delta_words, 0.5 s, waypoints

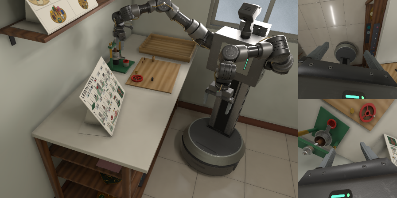R -166 770 1568, 0 100 0, 45 0 -89, 78. L 381 767 931, 0 100 0, -79 0 61, 110. Base. Camera 1001, 3 62 78, 100 -5 0

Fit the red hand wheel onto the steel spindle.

R right 121 down 145 near 74 ccw 25 open 26 L right 0 B500500500
